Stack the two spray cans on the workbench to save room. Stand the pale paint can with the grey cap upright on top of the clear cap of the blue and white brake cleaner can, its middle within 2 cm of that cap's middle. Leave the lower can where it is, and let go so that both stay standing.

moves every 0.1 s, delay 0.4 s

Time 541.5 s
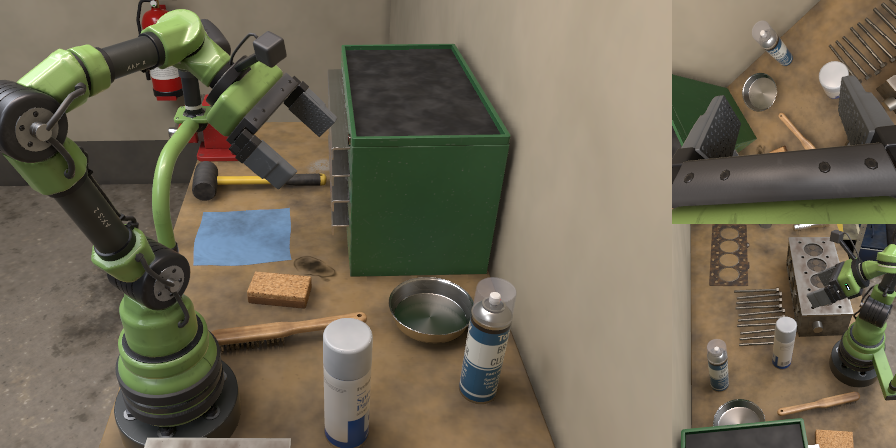C534 R494582409574564479456521412094

hold
R501505498499503500500
R504513494499507501500
R507523490498512502500
R509531486497516503500
R511538484496519504500
R511541482495520504500
R511543482495521504500
R511544482496521504500
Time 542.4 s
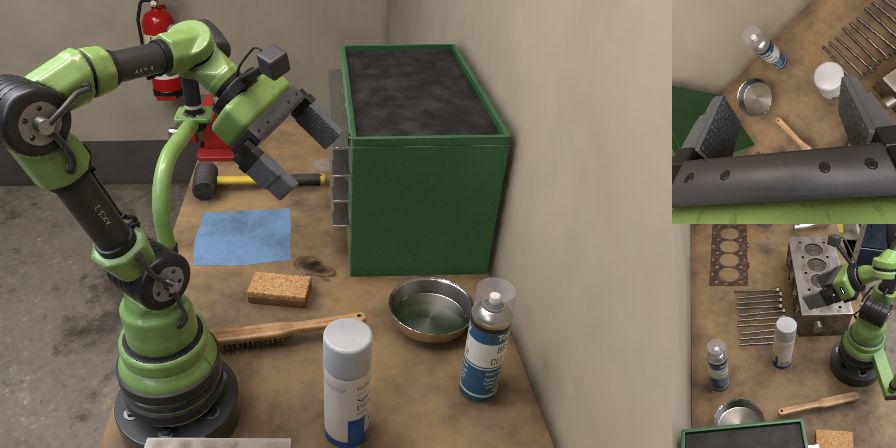C534 R496586407571565472449519416094

R511546482496521505500
R511547482496521505500
R510547483496520505500
R509545485496519504500
R507540487497516504500
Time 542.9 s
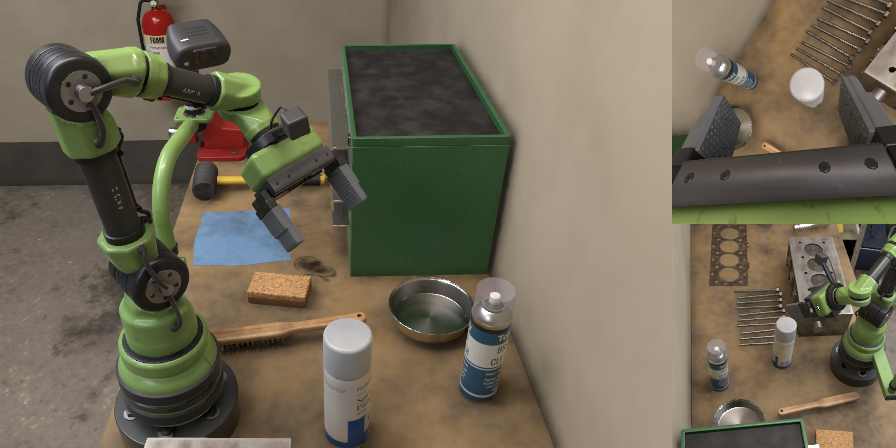C534 R501604400555566449426511434094

R505533490497513503500
R503523494498509503500
R502513497
hold
hold
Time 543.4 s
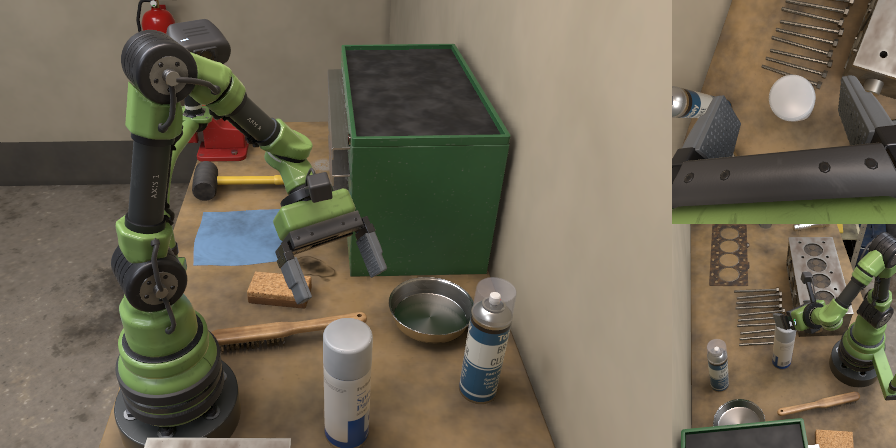C534 R505622393535566433410502456094

hold
R502513496
R504527492
R506540488
R506544487
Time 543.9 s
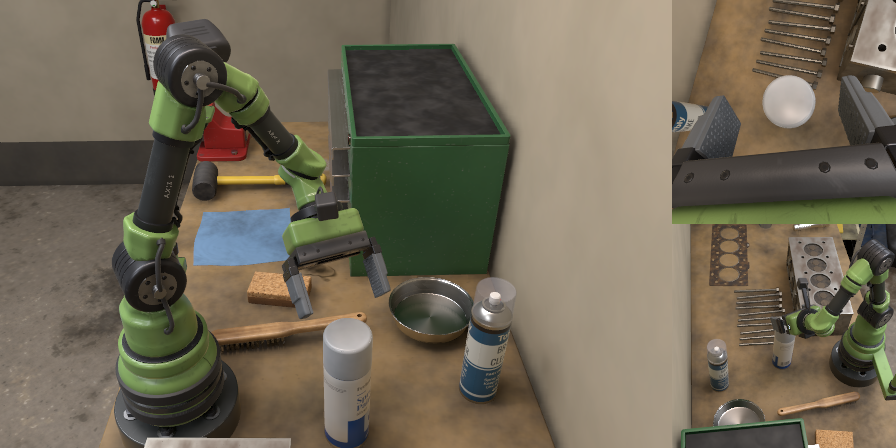C534 R505626392529565430408500461094

R505540488501500500500
R503531491
R501519495
hold
hold
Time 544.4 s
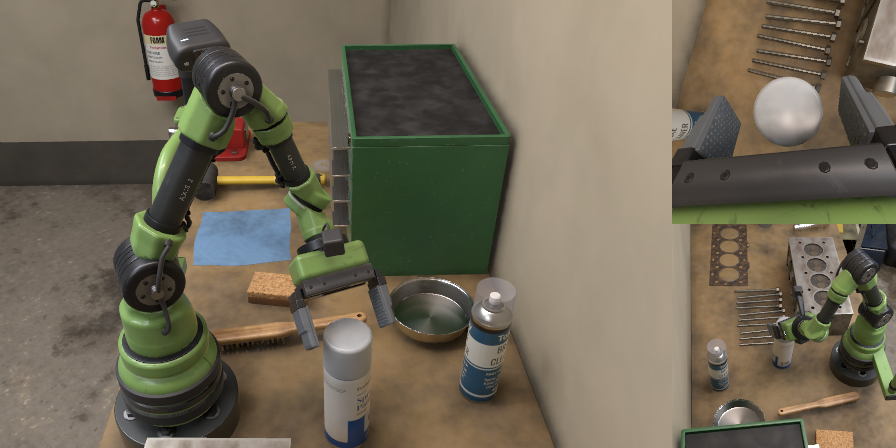C534 R507639388529565430408499461094

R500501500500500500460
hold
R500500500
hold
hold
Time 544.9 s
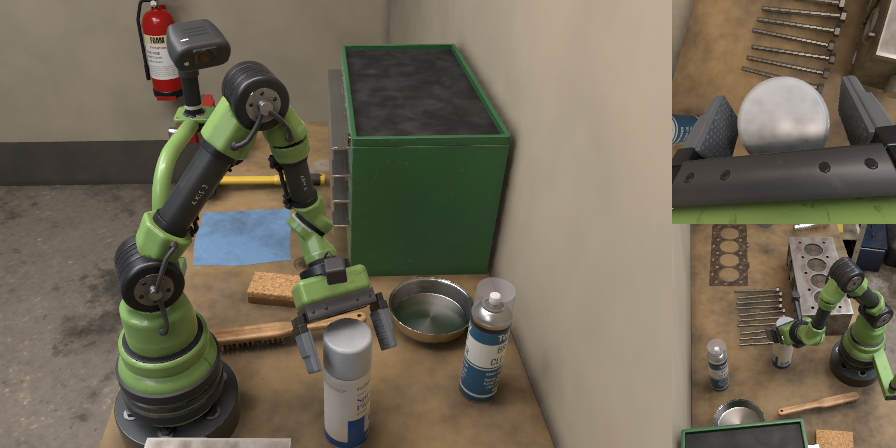C534 R508645387529566430408500461094

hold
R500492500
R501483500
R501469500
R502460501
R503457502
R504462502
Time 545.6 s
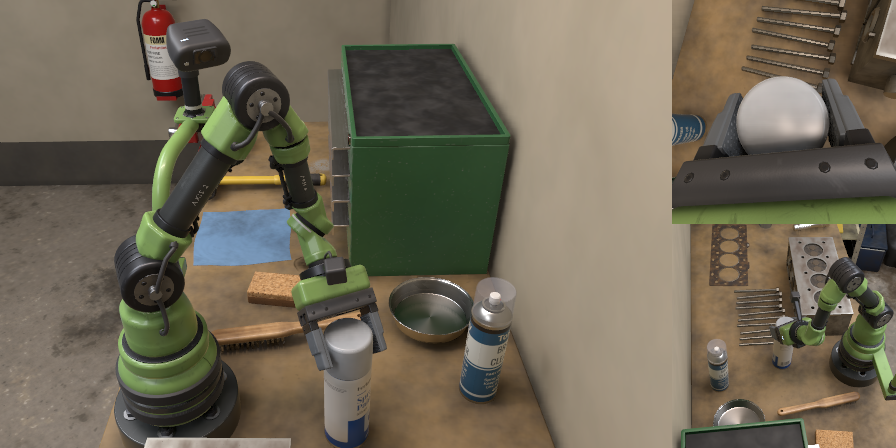C534 R508645387529565430408500461065

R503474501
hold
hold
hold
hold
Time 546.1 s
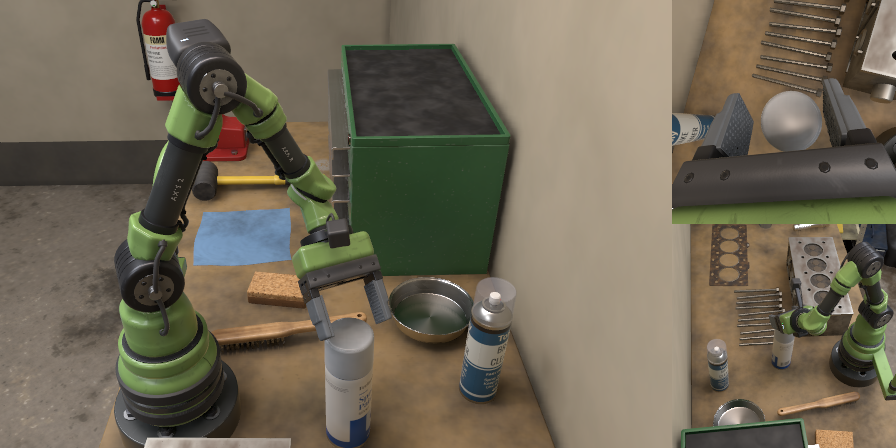C534 R509631387529566431408500461067

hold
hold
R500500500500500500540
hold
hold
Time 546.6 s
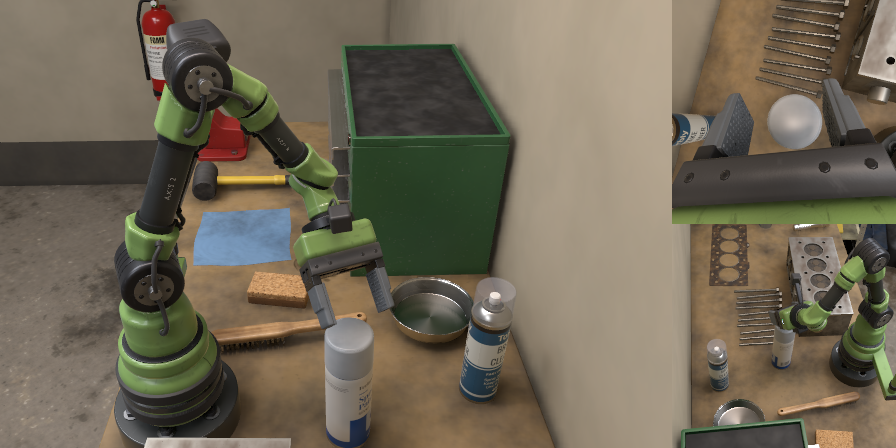C534 R509627387529565430408500461059

hold
R500501500
R499511499
R498524499
R497536499
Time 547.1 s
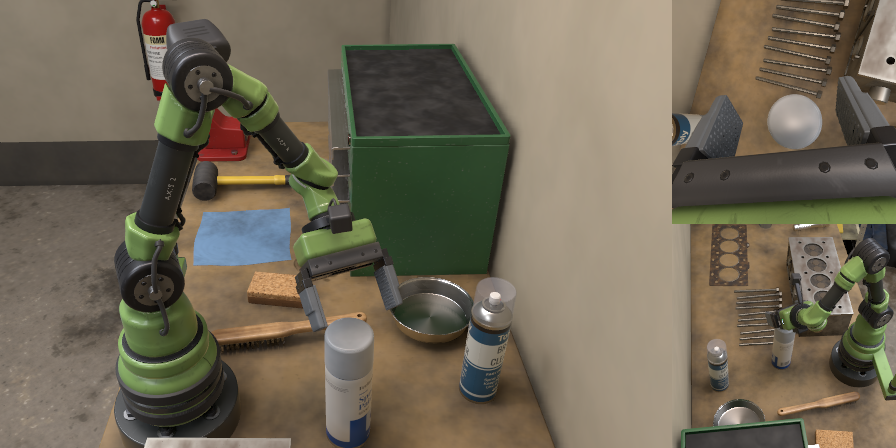C534 R509627387529565430408500461094

R498542500
R498539500
R499532500
R499520500
hold
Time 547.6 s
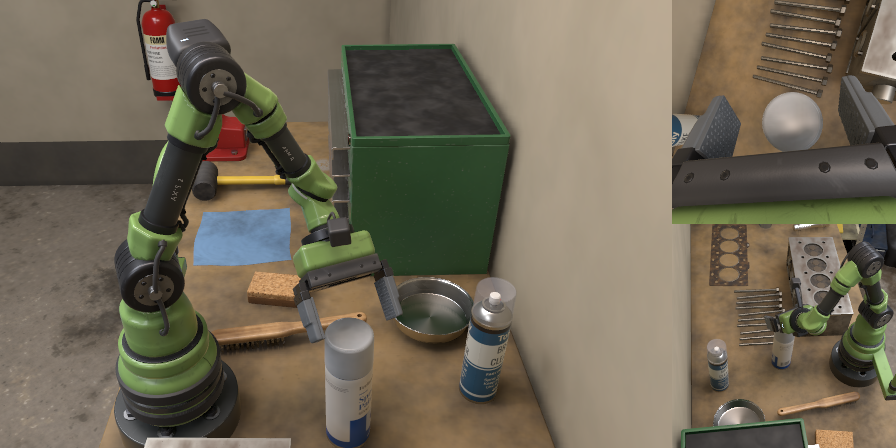C534 R509633387529565430408500461094

R500503500
R500500500500500500460
hold
hold
R500500500
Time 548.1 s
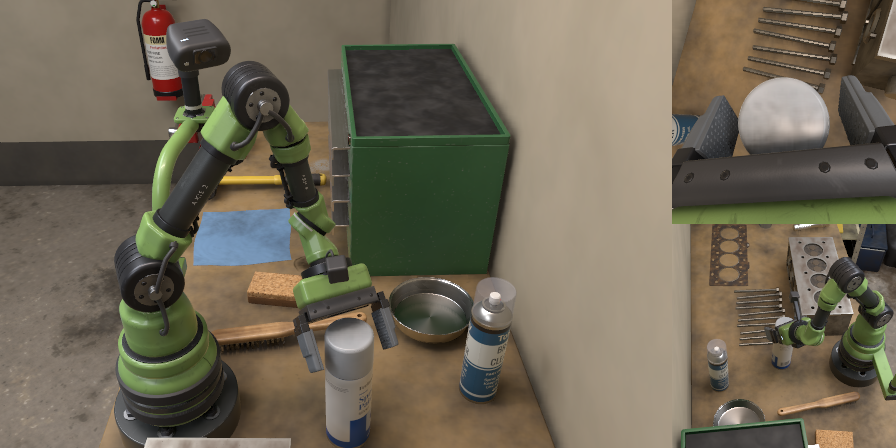C534 R508645387529565430408500461094

hold
hold
R500492500
R501483500
R501470500
R502461501
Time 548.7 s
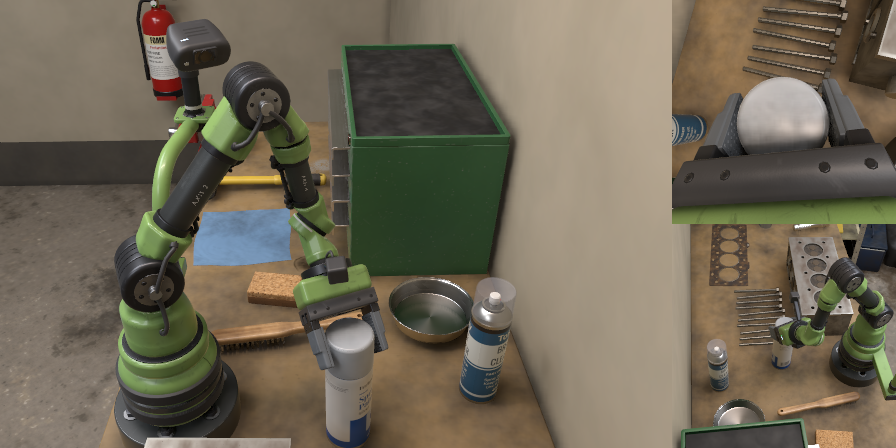C534 R508645387529565430408500461065

R503457502
R504460502
R503472502
hold
hold
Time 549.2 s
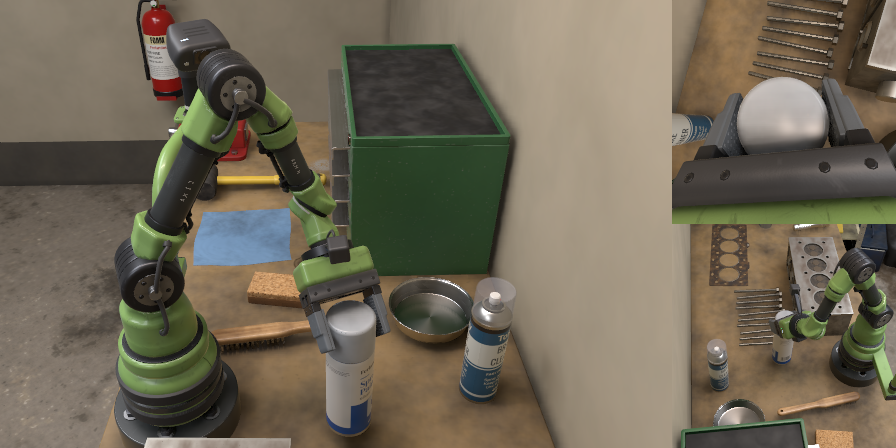C534 R509636387529565430408500461065

hold
hold
R504485501500497500500
R509470503500494500500
R516452506500490500500
R521442508500486500500
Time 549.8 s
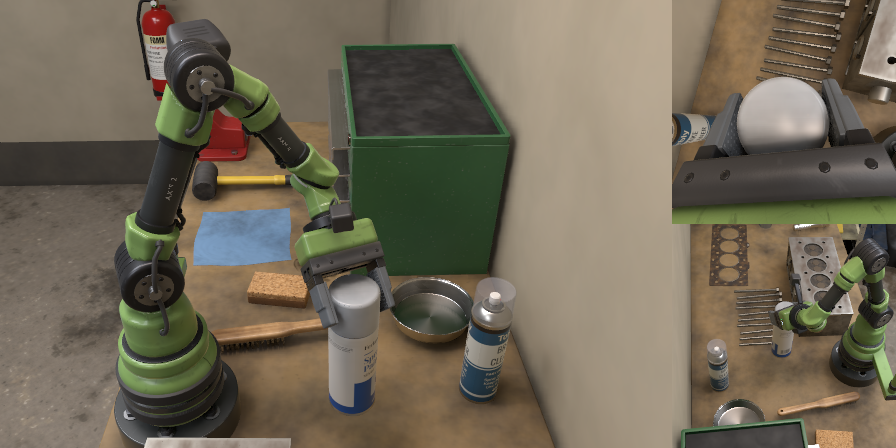C534 R509627387529565430408500461065

R528437511500483499500
R534436513500481499500
R540438515500479499500
R545441517499478499500
R551447520499477499500
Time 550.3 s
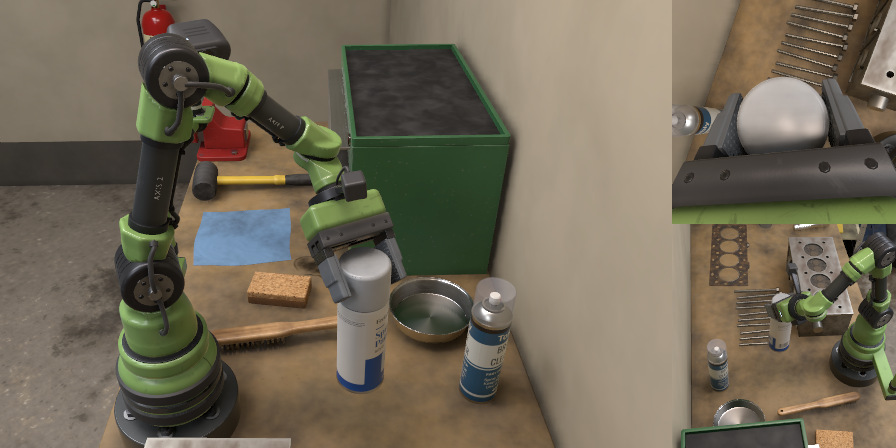C534 R514615389535566433412499453065

R556453522499476499500
R560463524499475499500
R563472525500474499500
R561487525500475499500
R556499523500478499500
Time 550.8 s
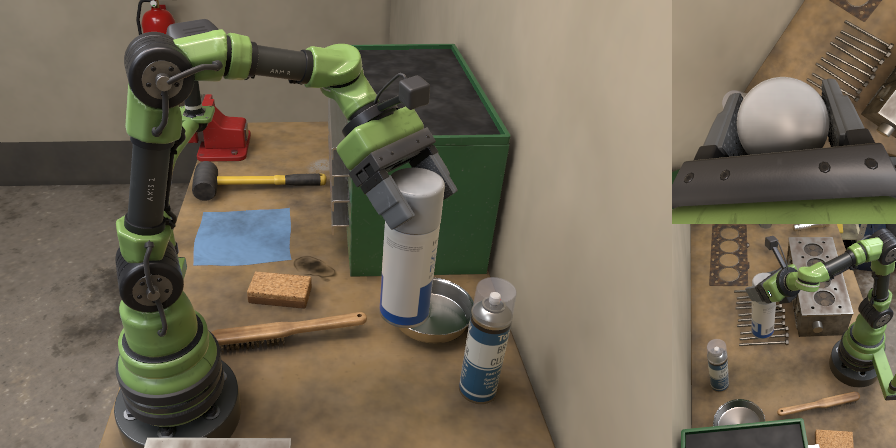C534 R530590395553566446429500430065

R544510518499482499500
R532515513499487499500
R519513508
R509508504500496500500
hold
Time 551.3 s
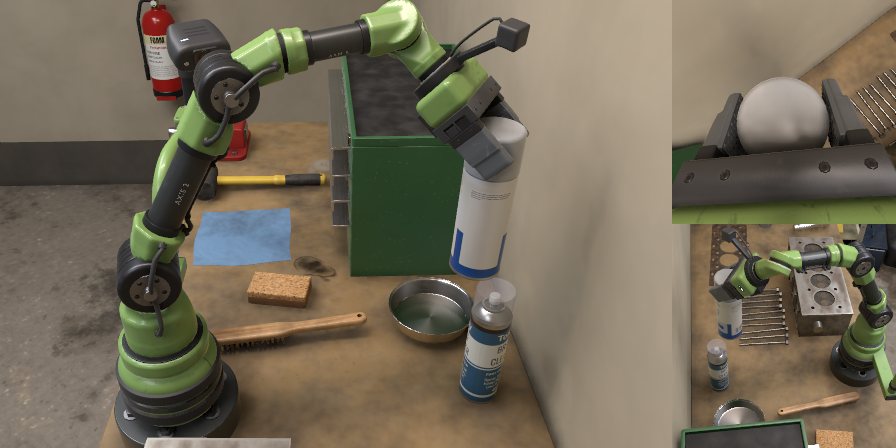C534 R554580404567566467456500410065

hold
hold
hold
R499508501
R498517501
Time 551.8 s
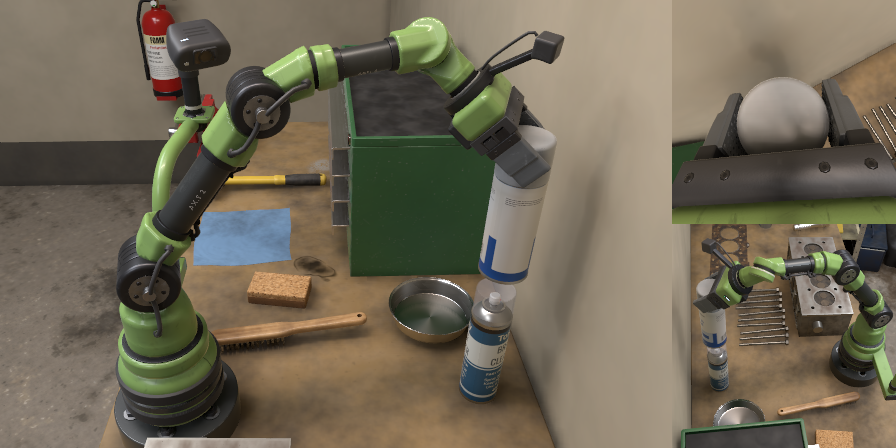C534 R563585408571565475467500406065

R497522501
R497521501
R498516501
R499511500
R499506500
hold
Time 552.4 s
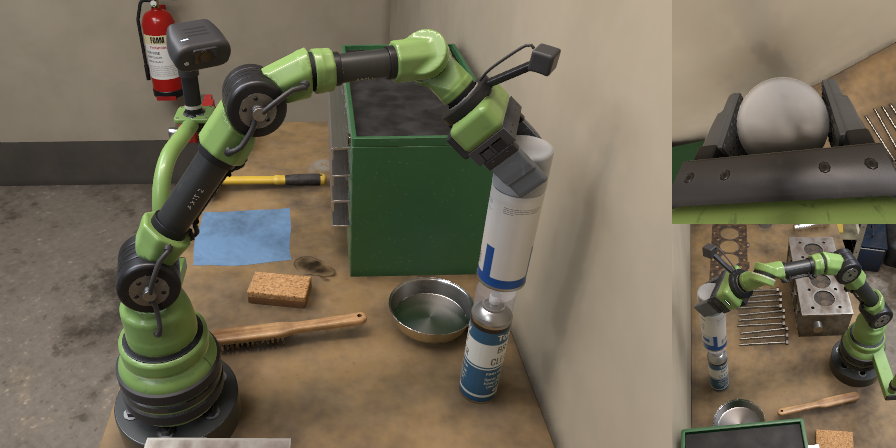C534 R562589408572565475467500406065

hold
hold
R501503500500500501529
hold
hold
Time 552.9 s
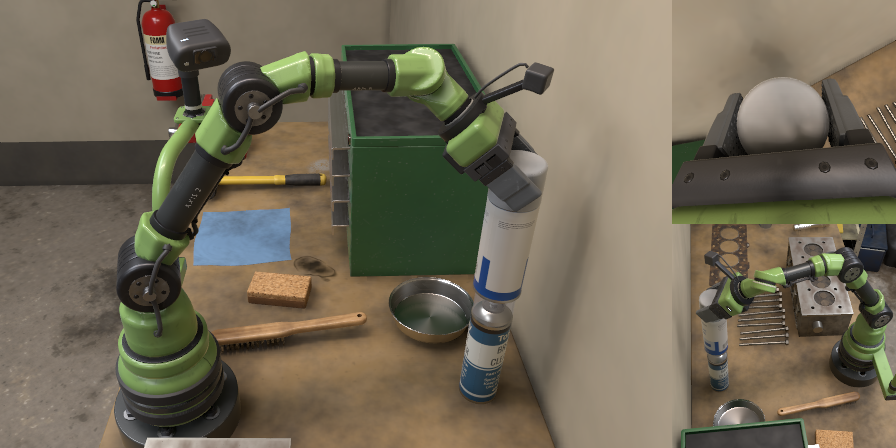C534 R562593408572565475467500406065

R500501499
R499499500
R495493501
R490485503
R483474506
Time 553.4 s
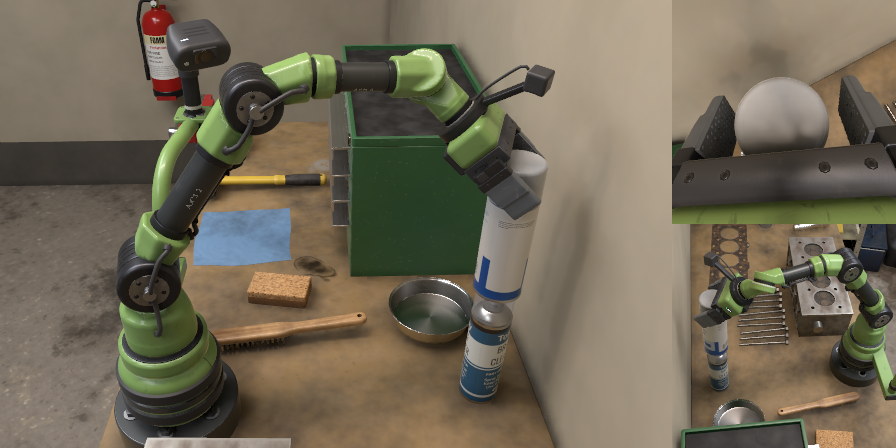C534 R562594408571566475467500406094

R477465508
R473458510
R471456510
R473459510
R477465508
R485477505
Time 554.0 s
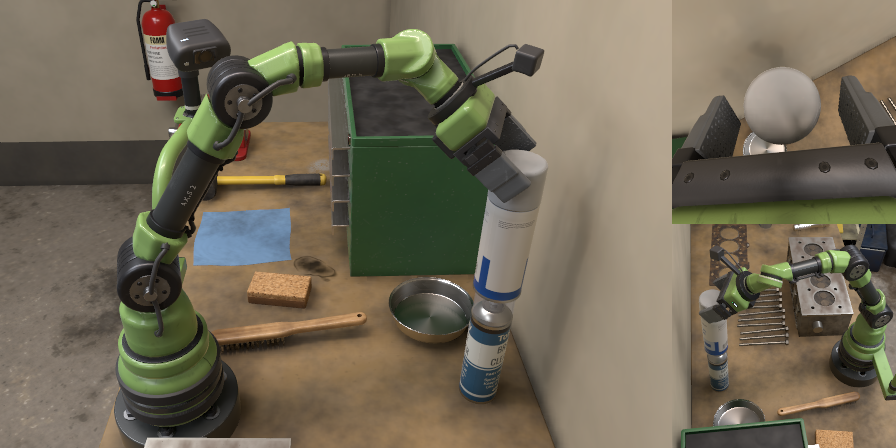C534 R557587410571566475467500406094

hold
R497497501
hold
hold
R500500500
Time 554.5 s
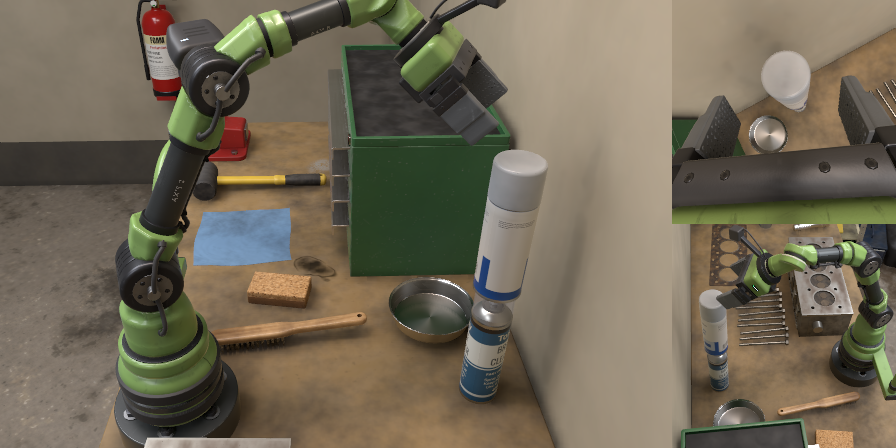C534 R547571413571566475467500406094

hold
hold
hold
hold
hold
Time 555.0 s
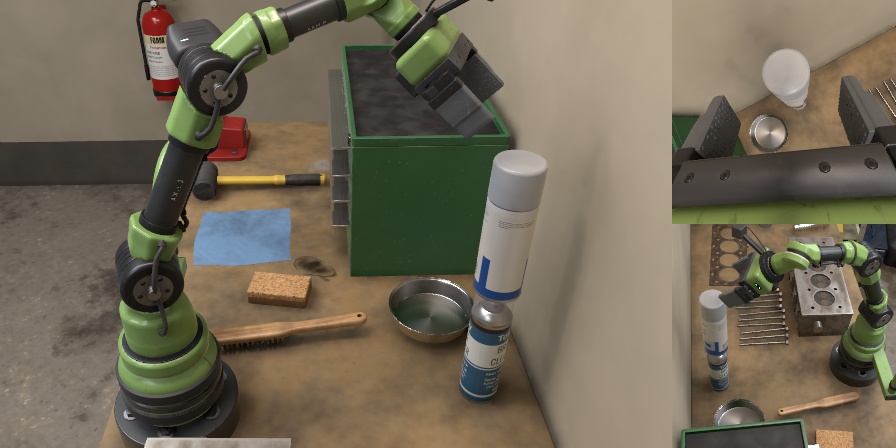C534 R546570413571566475467500406094

hold
hold
hold
hold
hold
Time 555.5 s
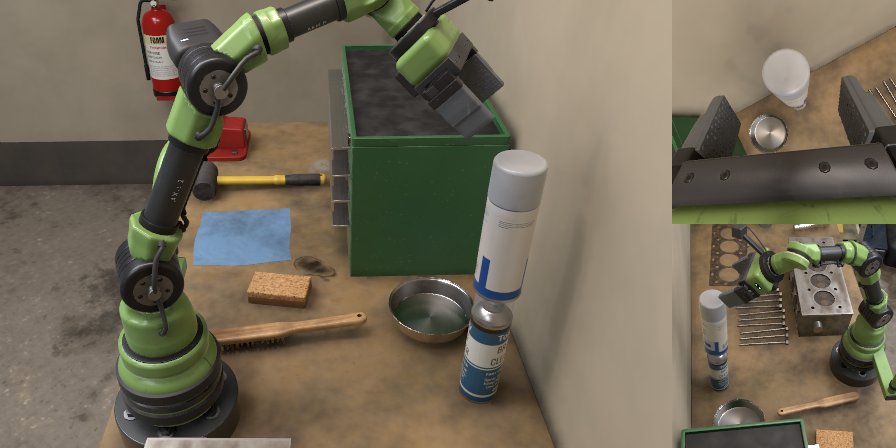C534 R546570413571566475467500406094

done
